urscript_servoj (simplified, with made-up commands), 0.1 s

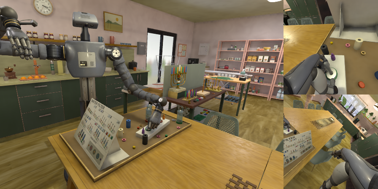R joints 103 76 -68 117 100 -83 14, 446 -296 1325, 0 -1 -100, 87 50 0, 96, tips 15 -12 123, 21 106 124, 4 106 125, -13 107 122, -28 104 102. L joints 11 23 21 67 53 -87 -51, 442 387 824, -31 -28 -91, -85 51 13, 27, tips 16 -18 106, 16 -76 108, 6 -44 74, -10 -41 66, -21 -39 59. Torso joints 839. Base. Camera 1365 -48 1361, -89 36 -27, 37 93 3
right: servoj([1.7890, 1.3343, -1.1933, 2.0378, 1.7443, -1.4424, 0.2426])
right: rq_move(0)
right: set_thumb([0.015, -0.012, 0.123])
right: set_index([0.021, 0.106, 0.124])
right: set_middle([0.004, 0.106, 0.125])
right: set_ring([-0.013, 0.107, 0.122])
right: set_little([-0.028, 0.104, 0.102])
left: servoj([0.1985, 0.3992, 0.3678, 1.1627, 0.9245, -1.5242, -0.8920])
left: rq_move(183)
left: set_thumb([0.016, -0.018, 0.106])
left: set_index([0.016, -0.076, 0.108])
left: set_middle([0.006, -0.044, 0.074])
left: set_ring([-0.010, -0.041, 0.066])
left: set_little([-0.021, -0.039, 0.059])
set_torso([0.839])
set_base([0.000, 0.000, 0.0000])

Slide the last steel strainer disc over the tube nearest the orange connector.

left: servoj([0.1837, 0.4118, 0.3778, 1.2685, 0.9377, -1.5914, -0.8192])
left: rq_move(180)
left: set_thumb([0.016, -0.017, 0.106])
left: set_index([0.016, -0.076, 0.107])
set_base([0.000, 0.000, -0.0001])
